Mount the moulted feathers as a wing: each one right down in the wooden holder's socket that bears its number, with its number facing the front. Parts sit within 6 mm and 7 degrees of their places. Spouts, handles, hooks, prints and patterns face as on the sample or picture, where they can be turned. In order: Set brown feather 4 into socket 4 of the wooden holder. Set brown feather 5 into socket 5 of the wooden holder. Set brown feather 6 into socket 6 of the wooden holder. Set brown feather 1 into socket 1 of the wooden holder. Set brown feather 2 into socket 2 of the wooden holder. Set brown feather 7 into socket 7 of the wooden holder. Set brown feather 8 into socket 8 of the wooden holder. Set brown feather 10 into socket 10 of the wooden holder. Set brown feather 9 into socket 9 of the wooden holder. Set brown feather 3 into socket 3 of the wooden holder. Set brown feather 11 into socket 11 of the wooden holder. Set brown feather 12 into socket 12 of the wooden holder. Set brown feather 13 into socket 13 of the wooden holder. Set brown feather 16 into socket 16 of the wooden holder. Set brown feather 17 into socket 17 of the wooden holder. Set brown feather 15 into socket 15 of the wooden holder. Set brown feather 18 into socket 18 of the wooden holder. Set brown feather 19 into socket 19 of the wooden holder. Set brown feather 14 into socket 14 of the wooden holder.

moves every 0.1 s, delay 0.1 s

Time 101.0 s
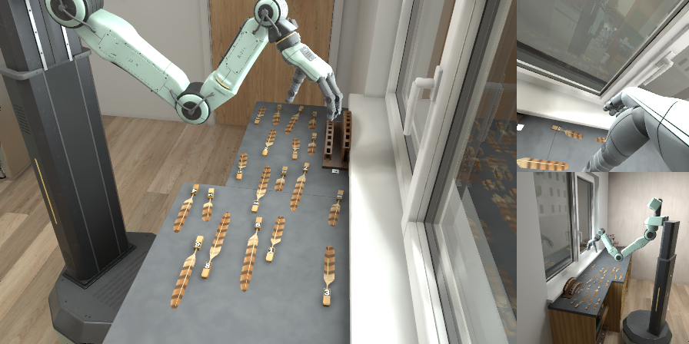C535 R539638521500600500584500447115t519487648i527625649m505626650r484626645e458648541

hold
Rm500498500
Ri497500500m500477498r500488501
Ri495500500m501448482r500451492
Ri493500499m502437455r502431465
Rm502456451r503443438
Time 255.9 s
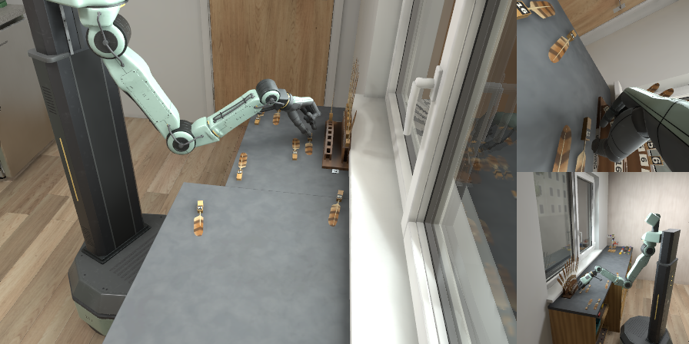C535 R551711617546587485558483580015t519532649i520580651m508552590r487549580e435705590

R496496498517529512500
R496497497517529513500
R497498496517529513500
R498501496517529513500
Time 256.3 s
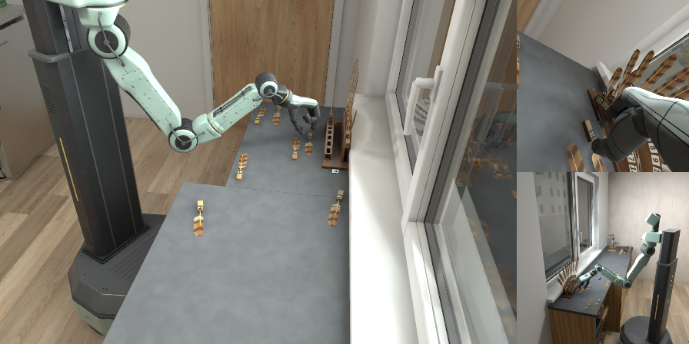C535 R548710616523597494589482542015t519532649i520580651m508552590r487549580e437703591

R501503496517529513500
R505505496517529512500
R507505497515526511500
R507504498512521509500
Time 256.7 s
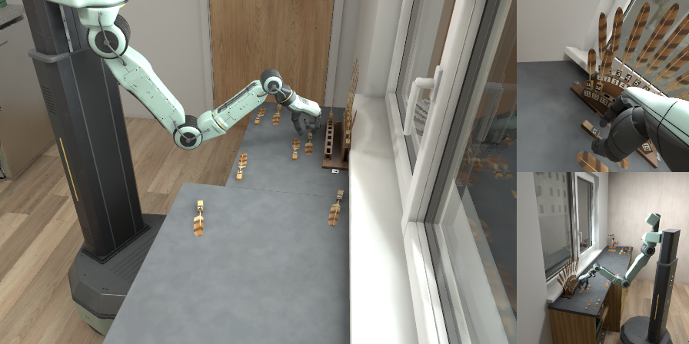C535 R549712616505599513600495498015t519532649i520580651m508552590r487549580e442701592

R506505499508514506500
R506505499504508503500
R503504499
R501501500500501500500
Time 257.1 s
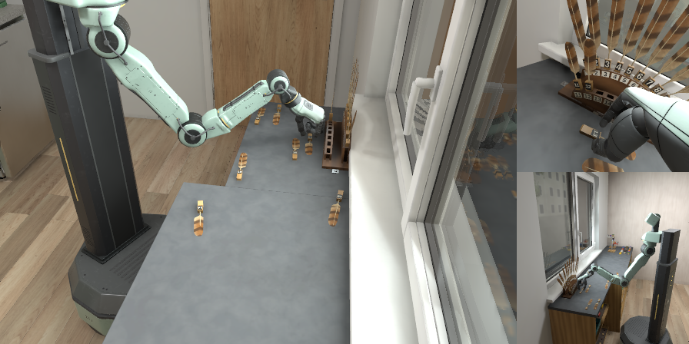C535 R551714615502598521599502483015t519532649i520580651m508552590r487549580e445699593

R500500500500500500500
hold
Rt500503500i500497500
R500505500500501500500t501506500i501493500
R501512499i501493500
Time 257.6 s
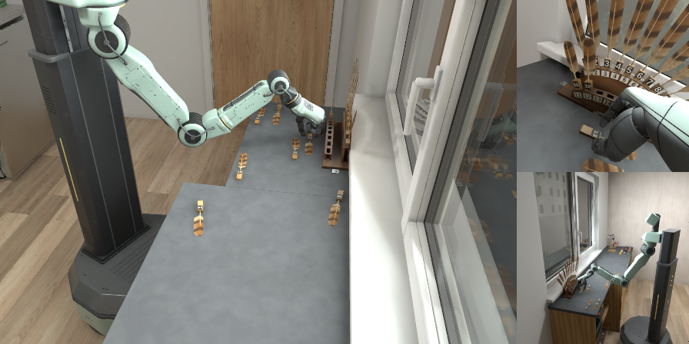C535 R552715615502598521598502483013t519534649i520578651m508552590r487549580e445699593

R501512499500501500500t500505500i501493500
R500507500t500505500i501493500
Rt500505500i501493500
R499502500t500505499i501493498
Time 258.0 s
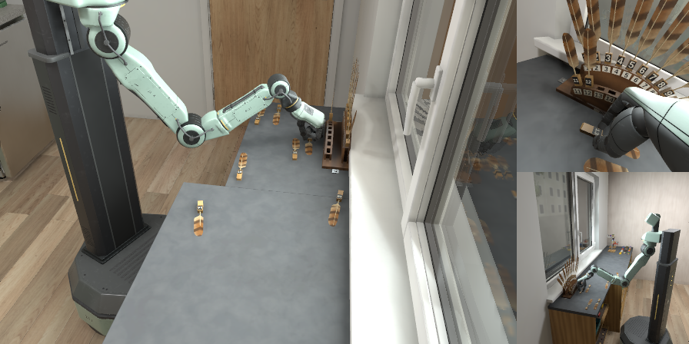C535 R552718615502598521598502481004t520539649i521571651m508552590r487549580e444700593

R499503500t501511496i502487495m500500497r500500497
Rt502517494i503481492m500500496r500500496
Rt502517494m500500496
Rt501518494i503480493m500500496r500500497
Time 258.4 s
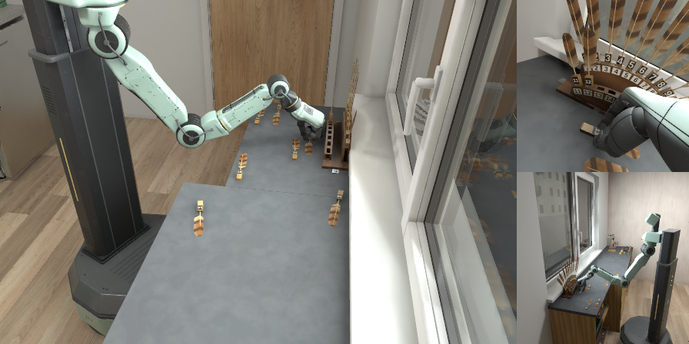C535 R552718615502598521598502481002t520540649i522569651m508553586r487549576e443700592

R500500500m500500496r500500497
R499497500t502518494m500500496r500500497
R497493501t502517495i503482493m500500496r500501497
R494489502t501511497i502487496m500500496r500501497
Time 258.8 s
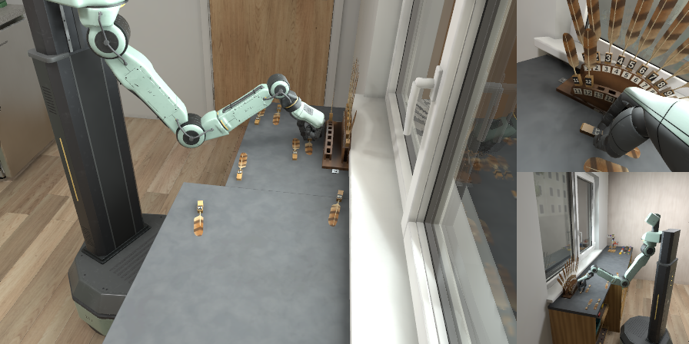C535 R551718615502598521598502481002t519540648i521569651m508553581r487549573e444700593

R491486503496496498500t501508498i501490497m500500497r500501497
R490482505491491495500t502510498i502490497m500500497r500501497
R492480508484486491500t502509498i502490497m500501497
R496480511479482488500r500501498
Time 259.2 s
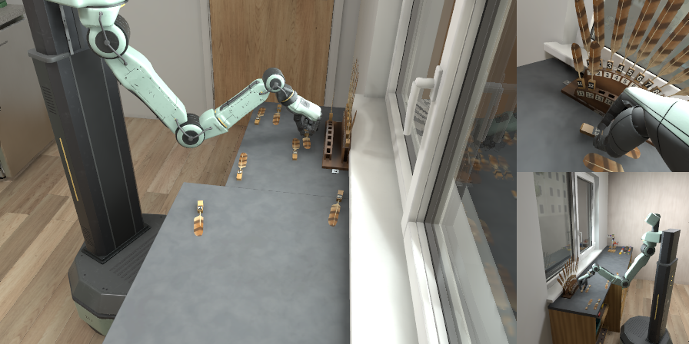C535 R548710617508599508600492494003t520539649i522570651m508553577r486551569e441701595

R500482512477479486500t501511497i501489496r500501499
R502484512476478485500t501510497
R504486511476478485500t501512496i502488496
R505488511476478486500t501514496i502486496
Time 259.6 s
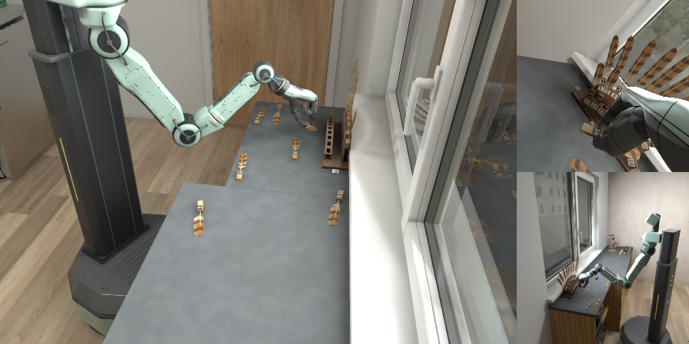C535 R549703620529594482593477527003t520539649i521569651m508554576r486551568e436703598

R505490510476479486500t502516495i503484495
R506490509476478485500t502517495i503482494
R506491508476478485500t502519494i503481493
R507491507476478485500
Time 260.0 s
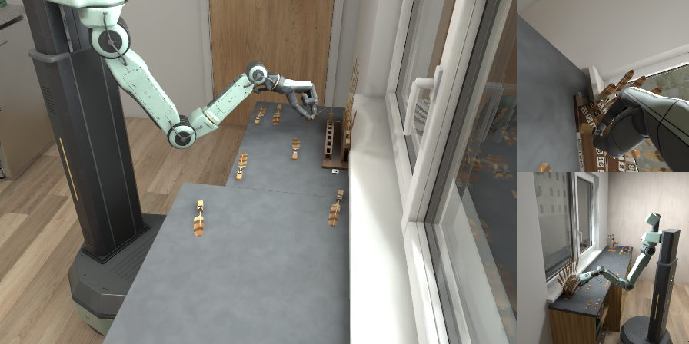C535 R553697624557574464572476565003t520540649i522569651m508554576r486551568e431706598

R507493507477479486500
R508493506478480487500
R510494504479481487500
R512496503481482488500
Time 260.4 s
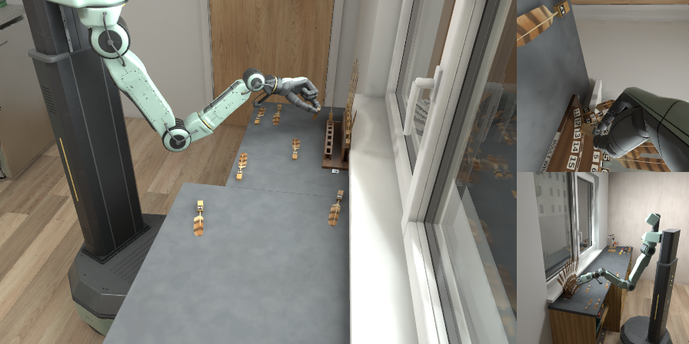C535 R557692627581546465544491589003t519540649i521569651m508554576r486551568e428707596

R513498502482483489500
R515503500484485490500
R516508497487488492500
R513509496492493495500
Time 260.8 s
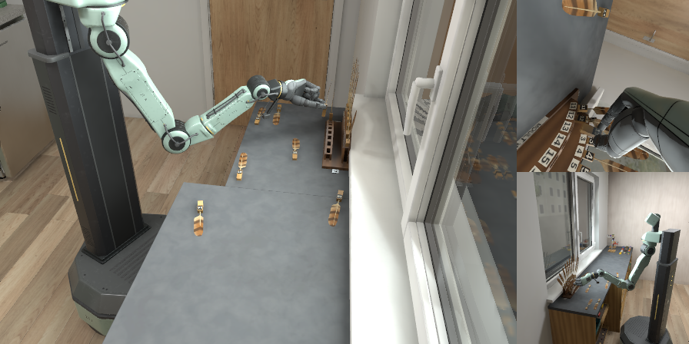C535 R565692628595523478520512597003t519540649i521569651m508554576r486551568e430707593

R510508496t502514496i502486495
R505505498t502509498i502491497
hold
hold
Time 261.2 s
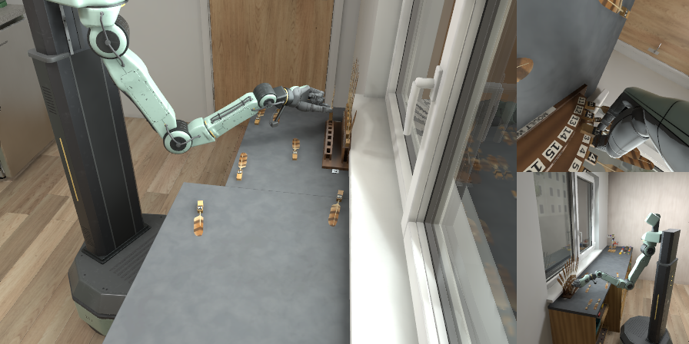C535 R568695627596520480518514597003t520539649i522569651m508554576r486551568e431706593

R500503499501499499500
R501506498502498498500
R500508498
R499507498
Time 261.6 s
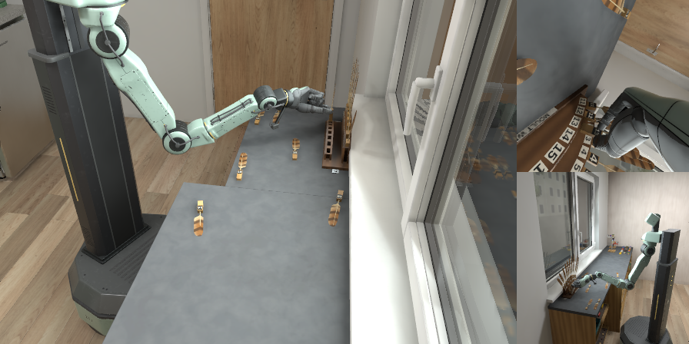C535 R568696627596519482516512598003t520539649i522569651m508554576r486551568e430707592

R499505499
Rt502511497i501489496
Rt502513496i501487495
Rt503515496i502485495
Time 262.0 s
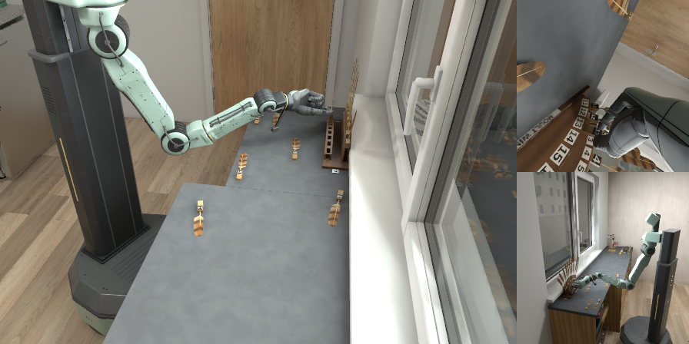C535 R568697626597519482516512598003t519540649i521570650m508554576r486551568e429707592

Rt503517495i503483494
R500503499i503482494
R500505499
R500507499i503483494
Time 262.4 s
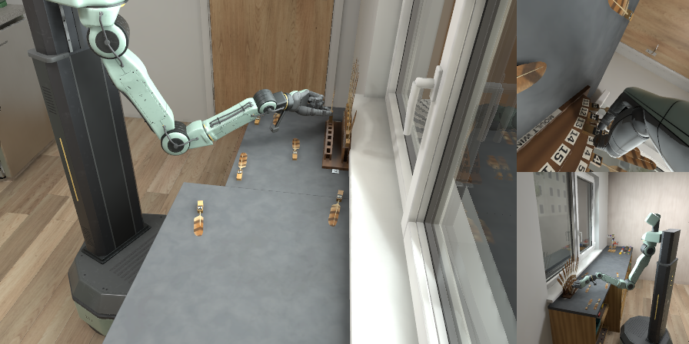C535 R568698626597519482516512598002t519540649i521569651m508554576r486551568e429707592

R500508498t504516495
R500510498499500502500
R501511498498500502500
R501508499
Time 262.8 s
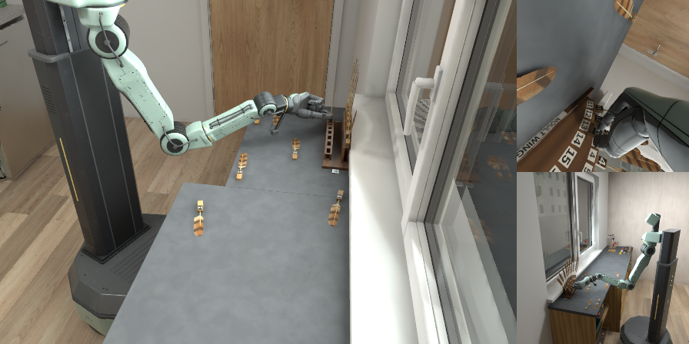C535 R568701625596520481516513598002t520540649i522569651m508554576r486551568e429708591

R500506499499500501500t503515495i502484494
hold
Rt504515496
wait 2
Rt502507498i501492498
R499505499t500500499i500499500
